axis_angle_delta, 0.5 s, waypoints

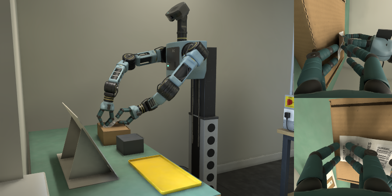R 557 -16 99, 21 0 -98, -98 0 -21, 12, tips 19 -15 131, 19 13 131, -19 13 131, -19 -14 131. L 465 -17 118, 94 -2 -34, 34 -1 94, 18, tips 19 17 131, 19 -17 131, -19 -20 131, -19 17 131. Base. Camera 815 1548 456, -32 -94 -13, -95 32 -1

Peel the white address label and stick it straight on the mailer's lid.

right position: 0.0 0.0 -0.7; rotation: 0.21 -0.45 0.87 0.1; gripper: 2.3; thumb: 0.0 0.0 0.0; index: 0.0 1.1 0.3; middle: 0.0 1.2 0.3; ring: 0.0 0.0 0.0
left position: -0.5 0.0 0.0; rotation: -0.06 0.99 0.08 0.1; gripper: 1.7; thumb: 0.0 0.0 0.0; index: 0.0 0.0 0.0; middle: 0.0 0.5 -0.1; ring: 0.0 0.0 0.0
base: 0.0 0.0 0.0
